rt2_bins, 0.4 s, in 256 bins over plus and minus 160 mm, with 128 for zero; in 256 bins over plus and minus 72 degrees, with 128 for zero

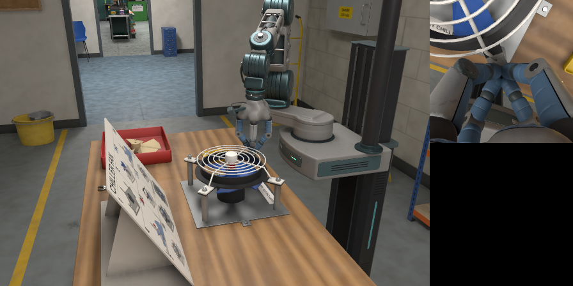R 323 91 120, 1 0 -100, -37 -93 0, 5, tips 0 -12 158, 12 0 158, 0 13 158, -12 0 158. Base. Camera 723 1159 597, -23 -90 -38, -97 25 -1

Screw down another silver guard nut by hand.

0 128 128 136 128 128 169 255 128 128 128 128 128 128 128 128 128 128 128 128 128 128 128
